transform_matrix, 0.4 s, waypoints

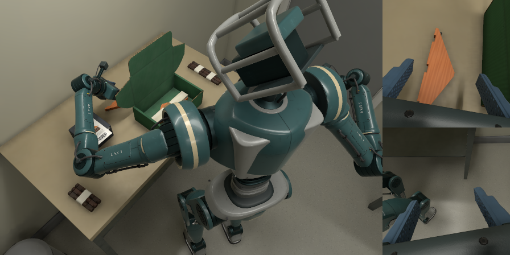R 199 -378 140, 44 44 -79, 71 -70 1, 80. L 513 318 97, 34 -61 -72, -87 -49 0, 94. Base. Camera -313 366 973, 51 -24 -82, -36 -93 5
right matrix: 0.546 0.714 0.437 0.199 0.566 -0.700 0.435 -0.378 0.617 0.010 -0.787 0.140; gripper: 0.080
left matrix: 0.355 -0.870 0.341 0.513 -0.622 -0.492 -0.609 0.318 0.698 0.003 -0.716 0.097; gripper: 0.094
base: 0.000 0.000 0.000

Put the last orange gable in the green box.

right matrix: 0.546 0.714 0.438 0.198 0.566 -0.700 0.436 -0.378 0.617 0.010 -0.787 0.140
left matrix: 0.349 -0.871 0.344 0.516 -0.626 -0.491 -0.607 0.311 0.698 -0.004 -0.717 0.097
